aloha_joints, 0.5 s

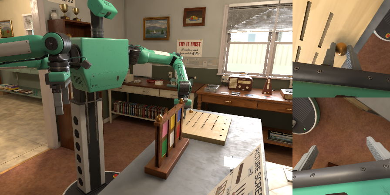R joints 103 81 -93 123 -83 97 -12, 437 -410 321, 0 0 -100, 82 -58 0, 110. L joints 65 78 -95 121 69 -68 -11, 410 396 61, 0 -1 -100, -85 -52 0, 25. Torso joints 723. Base. Camera 1106 -704 527, -66 71 -25, 73 68 1
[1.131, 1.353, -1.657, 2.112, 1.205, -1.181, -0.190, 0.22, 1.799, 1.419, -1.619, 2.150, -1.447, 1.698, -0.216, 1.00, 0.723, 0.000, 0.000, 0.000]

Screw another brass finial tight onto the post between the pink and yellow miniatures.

[1.264, 1.261, -1.606, 2.171, 1.303, -1.351, 0.230, 0.00, 1.799, 1.419, -1.619, 2.150, -1.446, 1.699, -0.216, 1.00, 0.722, 0.000, 0.000, 0.000]
